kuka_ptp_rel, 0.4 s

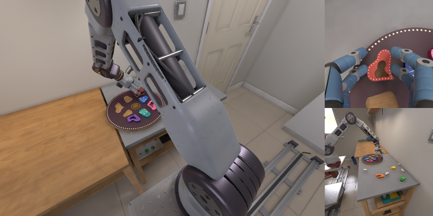R joints -10 43 94 134 -56 35, 911 -40 56, 6 -59 -80, -99 -11 1, 40, tips 18 -28 147, 18 27 146, -18 29 147, -18 -29 147. Torso joints 344. Camera 303 149 517, 60 -36 -72, -51 -86 0

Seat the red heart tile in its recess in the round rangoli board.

PTP_REL {A1 -0.80, A2 0.83, A3 0.18, A4 -2.80, A5 -1.02, A6 3.03}
GRIP(40.1)
SET_middle({middle_x 0.0, middle_y -0.1, middle_z -1.0})
